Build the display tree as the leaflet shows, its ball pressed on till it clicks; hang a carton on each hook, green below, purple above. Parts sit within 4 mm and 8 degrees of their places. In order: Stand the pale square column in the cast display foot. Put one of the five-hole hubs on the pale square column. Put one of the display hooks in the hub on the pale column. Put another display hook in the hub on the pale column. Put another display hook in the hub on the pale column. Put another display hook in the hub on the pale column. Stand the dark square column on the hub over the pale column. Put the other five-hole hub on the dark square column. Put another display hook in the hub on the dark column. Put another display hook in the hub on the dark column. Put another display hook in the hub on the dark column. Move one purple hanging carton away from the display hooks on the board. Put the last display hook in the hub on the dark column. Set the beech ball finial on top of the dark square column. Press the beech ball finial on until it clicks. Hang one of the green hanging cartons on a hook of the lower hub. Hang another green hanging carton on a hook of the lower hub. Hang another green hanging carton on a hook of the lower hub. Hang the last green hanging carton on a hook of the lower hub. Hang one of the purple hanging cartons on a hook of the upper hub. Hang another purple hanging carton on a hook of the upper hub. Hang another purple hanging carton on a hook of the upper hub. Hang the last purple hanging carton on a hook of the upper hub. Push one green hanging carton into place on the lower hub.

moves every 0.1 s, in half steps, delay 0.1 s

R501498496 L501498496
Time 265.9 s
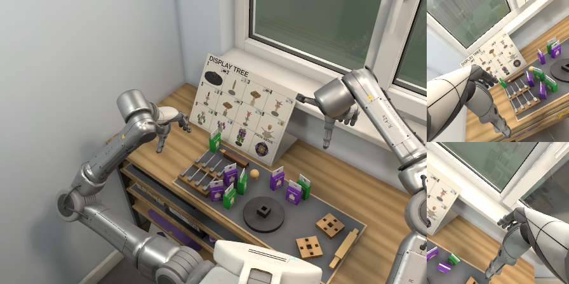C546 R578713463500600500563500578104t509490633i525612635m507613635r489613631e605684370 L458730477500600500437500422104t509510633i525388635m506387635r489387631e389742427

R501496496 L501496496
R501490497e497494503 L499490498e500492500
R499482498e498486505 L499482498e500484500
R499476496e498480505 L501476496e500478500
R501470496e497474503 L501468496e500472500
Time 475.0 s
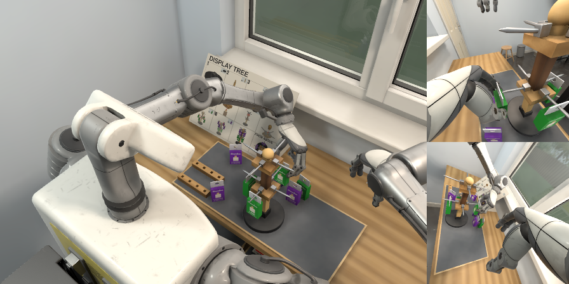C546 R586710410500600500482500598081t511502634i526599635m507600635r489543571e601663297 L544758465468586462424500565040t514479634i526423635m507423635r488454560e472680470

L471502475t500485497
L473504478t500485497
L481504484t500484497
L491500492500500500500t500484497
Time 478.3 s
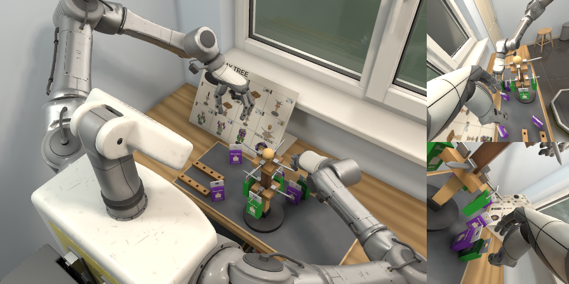C546 R564765467512592538432480570054t513516634i525586636m506585635r489543572e587705346 L502710485493598484403497522053t513484634i526415636m507414636r489456571e409624484

L407496542522472495500e400500475
R499498498 L416498540519476494500e410508474
L440498528515482496500e439510481
L474498509
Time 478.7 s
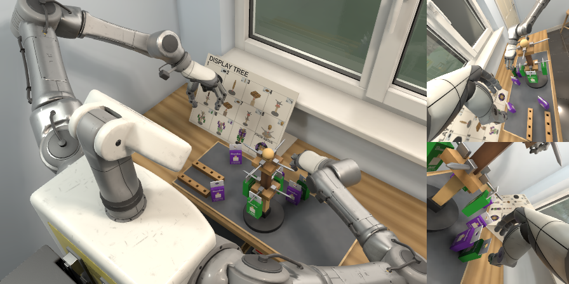C546 R564765467512592538432480570054t513516634i525586636m506585635r489543572e587705346 L483710495500600498400500502053t513484634i526415636m507414636r489456571e385622478

hold
hold
hold
hold
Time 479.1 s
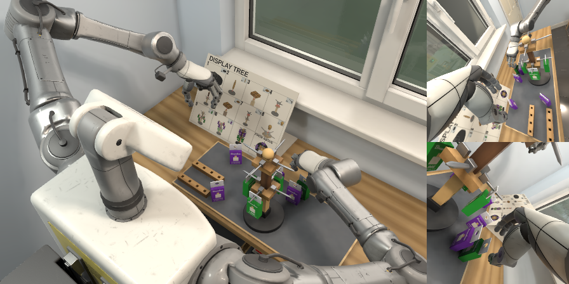C546 R564765467512592538432480571054t513516634i525586636m506585635r489543572e587705346 L481710496500600500400500500053t513484634i526415636m507414636r489456571e381623477

hold
hold
hold
R502500496 L505500496
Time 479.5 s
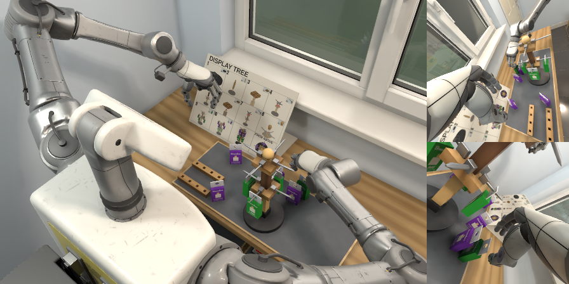C546 R564765467512592538432480570054t513516634i525586636m506585635r489543572e587705346 L481710496500600500400500500053t513484634i526415636m507414636r489456571e381623477

R502498493 L506500498
R500498494 L503498497
hold
hold
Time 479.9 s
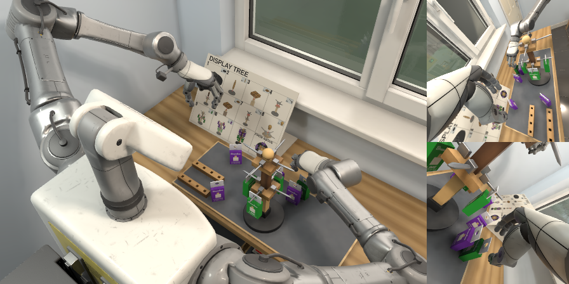C546 R564765466512592538432480570054t513516634i525586636m506585635r489543572e587705345 L482710496500600500400500500053t513484634i526415636m507414636r489456571e382623477

R500520497
R500542497499502498500
R499550496
R499548496500500500500
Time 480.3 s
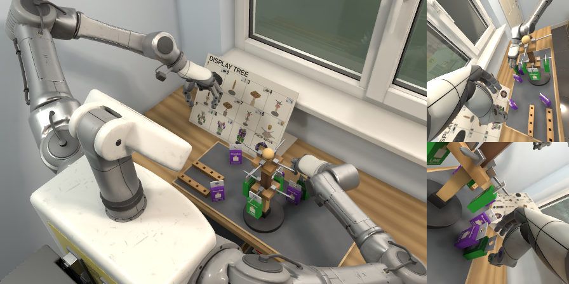C546 R564771466513592537432481571054t513516634i525586636m506585635r489543572e585707346 L482710496500600500400500500053t513484634i526415636m507414636r489456571e382623477

R500546497
R499538496
R499522496
hold
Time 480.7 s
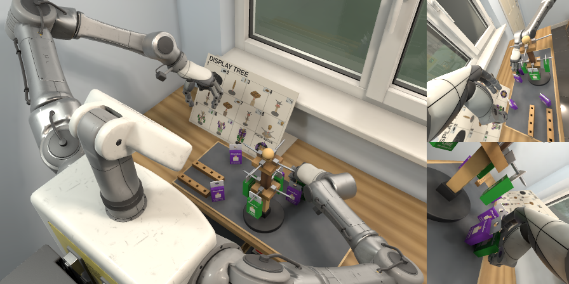C546 R564781466513592538432480571054t513516634i525586636m506585635r489543572e582711347 L482710496500600500400500500053t513484634i526415636m507414636r489456571e382623477

hold
hold
Rt501503500i500496500m500496500
Rt501505500i500495500m500495500
Ri500495500m500495500
